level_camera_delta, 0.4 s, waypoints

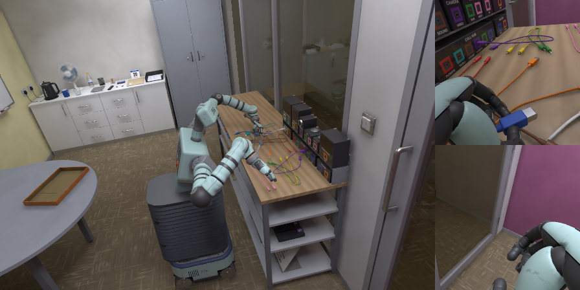R 152 770 1004, 51 85 14, 27 0 -96, 15, tips 14 20 90, 14 59 92, 6 36 62. L 157 964 1773, -36 82 -45, -77 1 63, 4, tips 15 -28 91, 15 -50 93, 5 -38 53. Base. Camera 1013, -7 49 87, 99 13 0

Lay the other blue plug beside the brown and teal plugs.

R500500501500500500500t500499500i500500500m500500500 L434513551500546501496t505471474i508530469m500500500
